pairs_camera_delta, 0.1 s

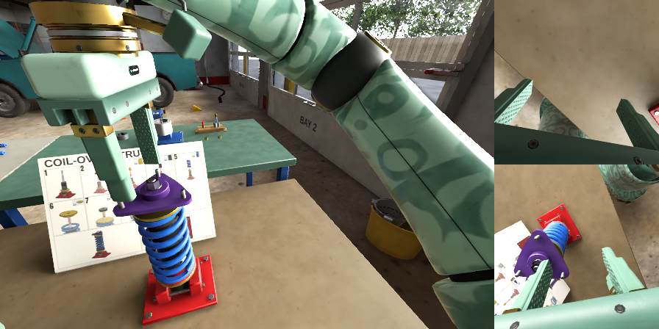R -127 6 239, 0 86 51, 2 51 -86, 65. L -394 286 259, 0 87 50, 60 -40 69, 110. Base. Head -33 30. Camera 514, 0 -87 -50

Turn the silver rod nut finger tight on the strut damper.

R: position x=+2 y=+2 z=-5 rotation rx=-0.5 ry=+0.1 rz=-0.1 | L: position x=+0 y=+0 z=+0 | base forward=+0 left=+0 turn_left=+0.0
